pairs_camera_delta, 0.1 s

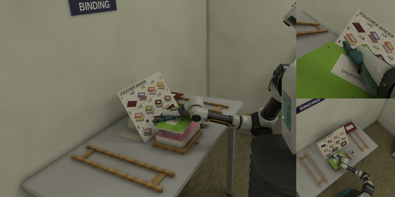R 79 160 1346, -32 87 38, -86 -44 27, 0, tips 63 97 78, 22 46 66, 5 48 64, -13 46 59, -29 46 54. Base. Camera 696, -9 -93 -36

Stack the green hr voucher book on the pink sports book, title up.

position x=+0 y=+5 z=+3 rotation rx=+0.0 ry=+0.5 rz=+0.1 thumb thumb_x=+2 thumb_y=-1 thumb_z=+2 index index_x=+0 index_y=+1 index_z=-3 middle middle_x=+0 middle_y=+2 middle_z=-3 ring ring_x=+0 ring_y=+2 ring_z=-2 little little_x=+0 little_y=+0 little_z=+0 | base forward=+0 left=+0 turn_left=+0.0
